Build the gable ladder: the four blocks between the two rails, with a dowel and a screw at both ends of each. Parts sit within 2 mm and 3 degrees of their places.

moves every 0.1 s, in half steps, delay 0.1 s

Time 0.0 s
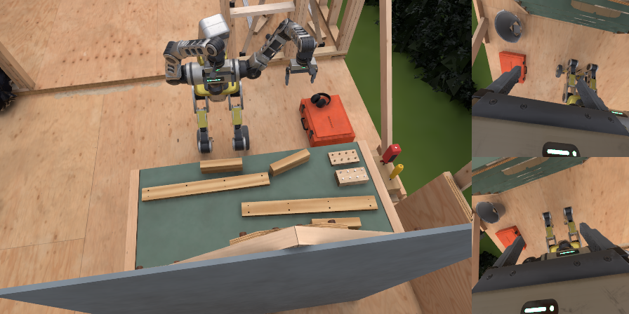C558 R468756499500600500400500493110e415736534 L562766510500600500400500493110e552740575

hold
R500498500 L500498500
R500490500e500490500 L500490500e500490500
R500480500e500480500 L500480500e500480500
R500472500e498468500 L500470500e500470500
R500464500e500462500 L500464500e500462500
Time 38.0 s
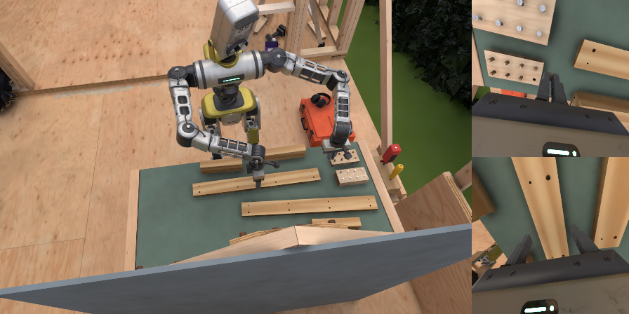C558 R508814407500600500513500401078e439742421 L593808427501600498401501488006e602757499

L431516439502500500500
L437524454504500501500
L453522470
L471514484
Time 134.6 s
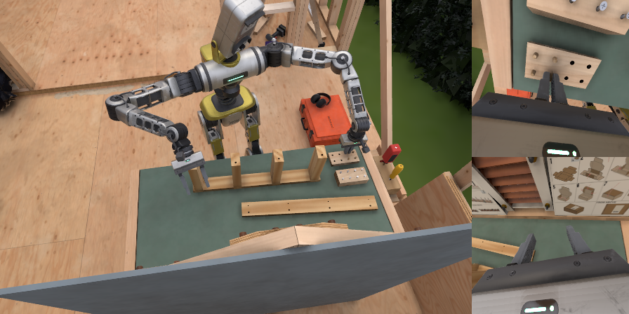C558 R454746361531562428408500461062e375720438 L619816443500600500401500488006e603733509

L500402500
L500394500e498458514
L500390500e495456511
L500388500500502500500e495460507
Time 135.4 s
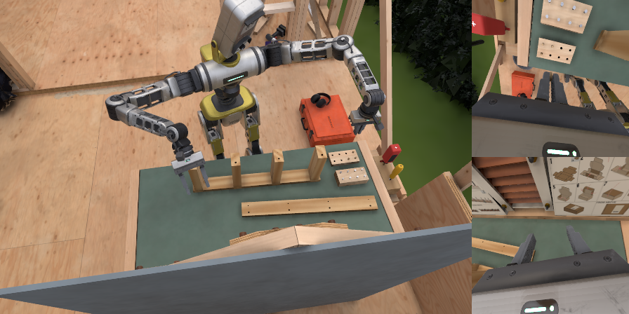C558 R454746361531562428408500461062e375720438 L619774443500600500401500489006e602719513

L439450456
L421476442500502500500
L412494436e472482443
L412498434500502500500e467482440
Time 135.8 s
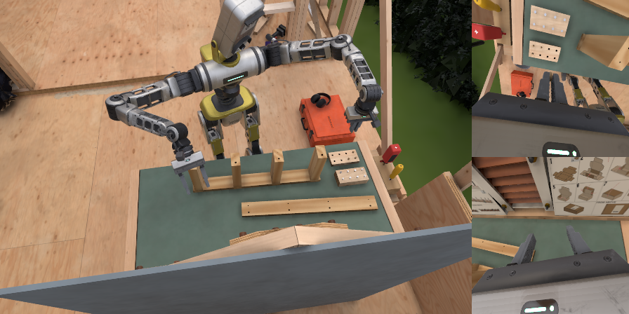C558 R454746361531562428408500461062e375720438 L607763434500600500400500490006e598714505

L412500434e463486439
L410502436e461492437
L417502439e459496441
L428500446498502500500e460496447
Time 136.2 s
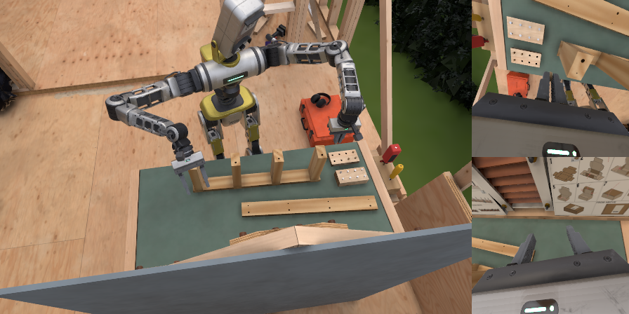C558 R454746361531562428408500461062e375720438 L588762420500600500400500491006e590711492

L448500461
L466500476
L484500490
hold
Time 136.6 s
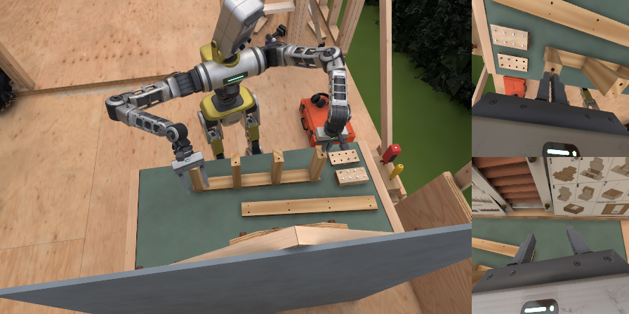C558 R454746361531562428408500461062e375720438 L576763412500600500400500492006e583710483

hold
hold
L502506500
L502514502
L502522502
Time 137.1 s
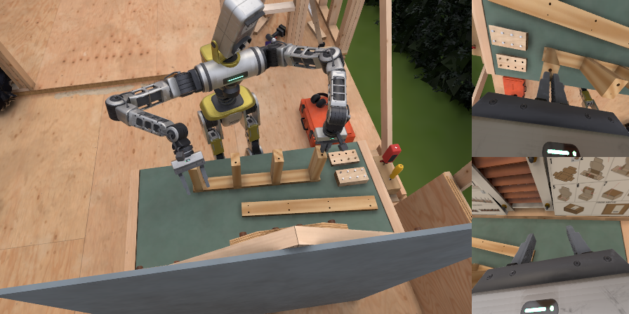C558 R454746361531562428408500461062e375720438 L575763411500600499400500492006e583711483

L500524500
L500522500
L500518500
L500512500
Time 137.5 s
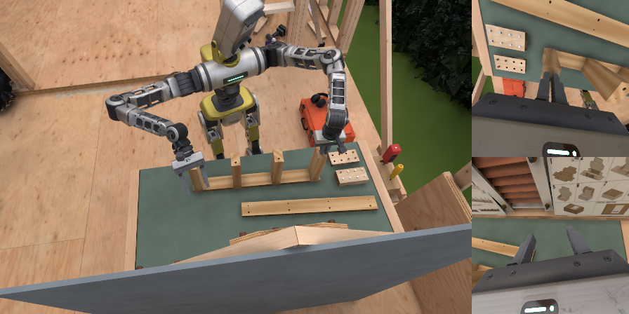C558 R453746361531562428408500461062e375720438 L575768411500600499400500492006e584713483

hold
L502508500
hold
L502508500502500500512
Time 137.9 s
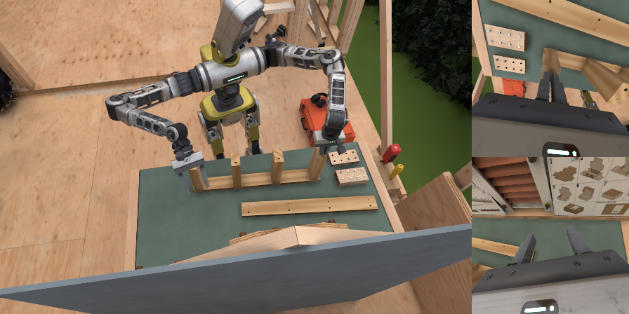C558 R453746361531562428408500461062e375720438 L575768411500600499400500492006e584713483

L502506500
hold
hold
hold
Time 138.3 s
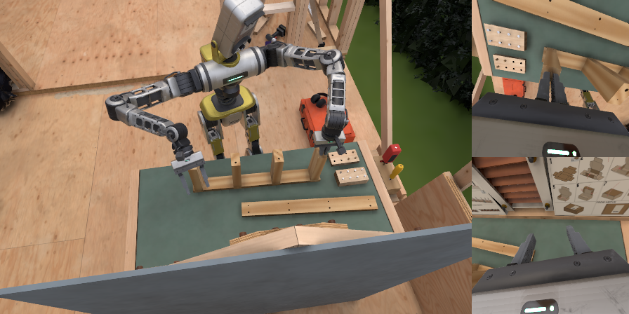C558 R453746361531562428408500461062e375720438 L575768412500600500400500492006e584713483

hold
hold
hold
hold
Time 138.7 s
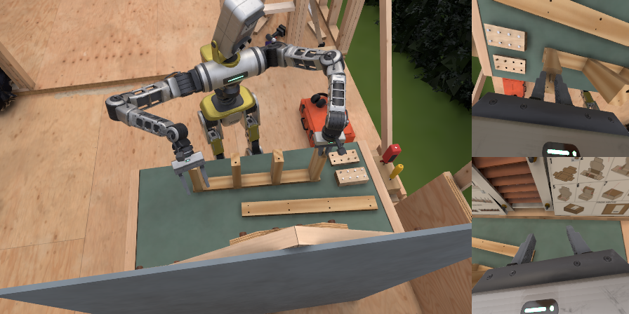C558 R454746361531562428408500461062e375720438 L576769411500600500400500492018e584713483

hold
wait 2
L500496500
L500488500
L500476500
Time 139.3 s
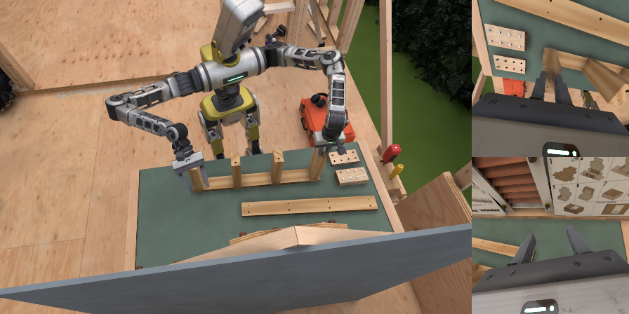C558 R454746361531562428408500461062e375720438 L576768411500600500400500492018e584713483

L502466502
L507464509
L523478521500498500500e514488524
L540498537500496500503e528494539
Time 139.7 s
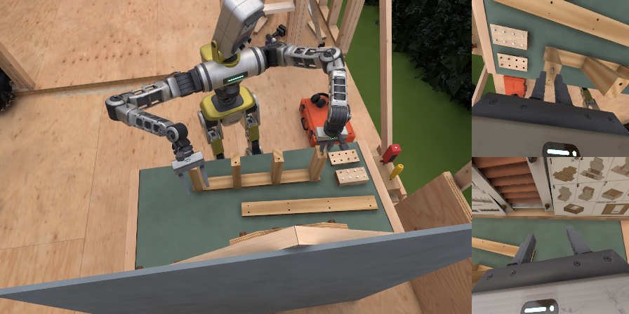C558 R453746361531562428408500461062e375720438 L577762413500600500400500492018e584711484

L557522547500494500500e537502551
L568542551500494500500
L566560541
L561576532
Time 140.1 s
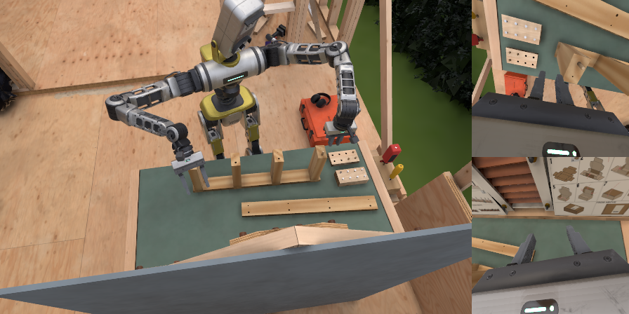C558 R454746361531562428408500461062e375720438 L589767422500600500401500488021e591712493

L560584524
L560586522
L558586522e516534514
L558586522500498500500
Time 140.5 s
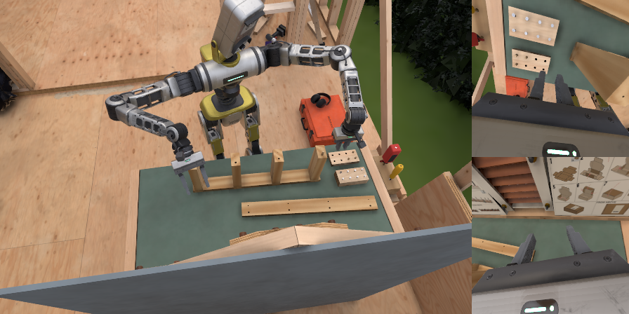C558 R454746361531562428408500461062e375720438 L603788428500600500401500488021e598722499

L558584522
L558582522
L553576521
L547568518
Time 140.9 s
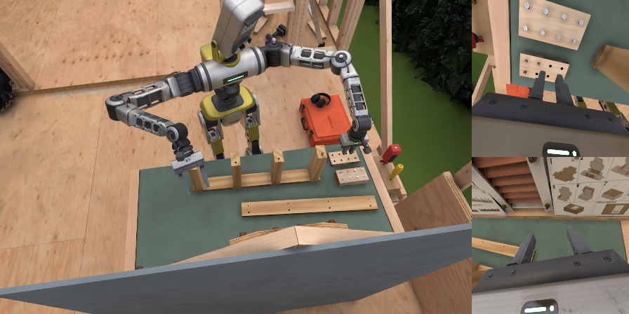C558 R454746361531562428408500461062e375720438 L614803432500600500401500487021e600729500

L532548512
L519528507
L508512503
hold
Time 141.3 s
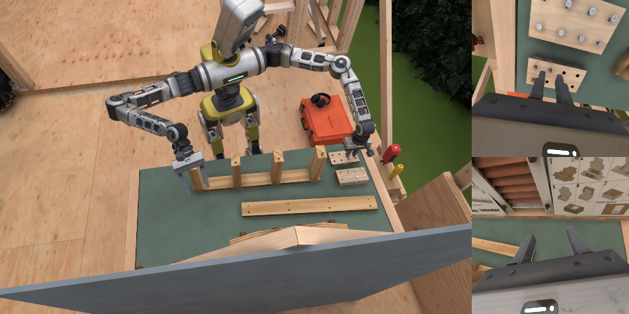C558 R454746361531562428408500461062e375720438 L620812435500600500401500487021e600735500

hold
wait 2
L500506498
L500516498
L498526498e497508490
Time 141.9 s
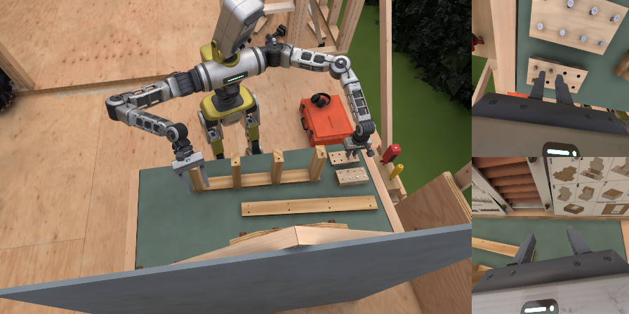C558 R454746361531562428408500461062e375720438 L620813435500600500401500487021e600735500

L500530500e497510492
L500526500e497510496
L500518500e499510494
L500510500e498502498
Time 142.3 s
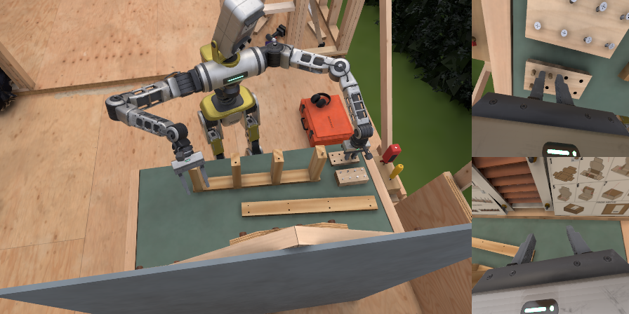C558 R454746361531562428408500461062e375720438 L620818434500600500401500487021e600738499

hold
hold
hold
L500500500500500500479
